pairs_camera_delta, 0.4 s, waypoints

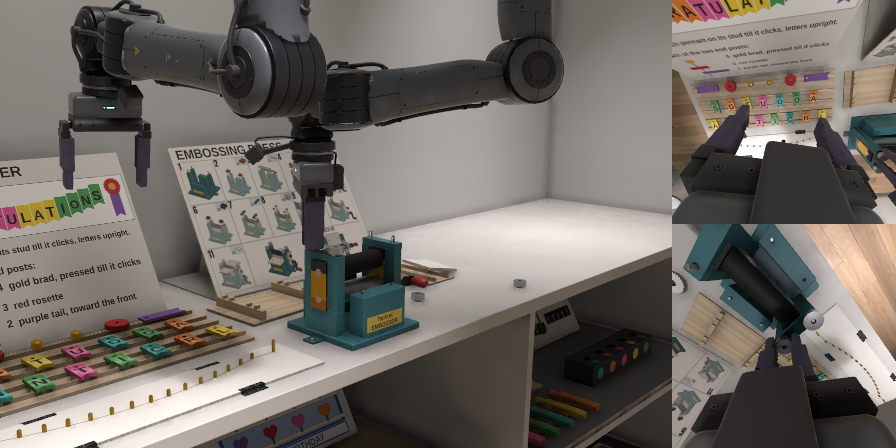R -36 23 1190, 0 98 20, 17 19 -97, 22. L -338 -67 1129, -8 96 27, 88 -6 46, 94. Base. Camera 413, 1 -98 -20

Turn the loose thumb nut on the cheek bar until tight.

R: position x=+0 y=+0 z=+0 rotation rx=+0.1 ry=+18.2 rz=+3.8 grip=+15 | L: position x=+0 y=+0 z=+0 | base forward=+0 left=+0 turn_left=+0.0
